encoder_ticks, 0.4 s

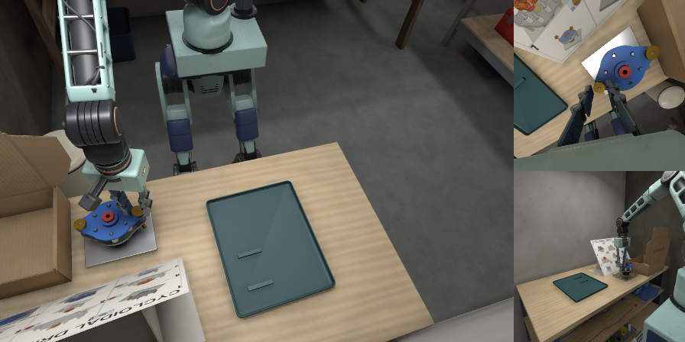R joints 54 45 40 89 -32 58 -167, 515 -257 116, 0 0 -100, -32 -95 0, 31. Torso joints 364. Base. Camera 905 -142 806, -51 21 -83, 27 96 8
2666,2557,2499,3059,1686,2710,144,31,364,0,0,2048

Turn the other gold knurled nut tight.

2666,2557,2497,3059,1687,2710,147,0,364,0,0,2048
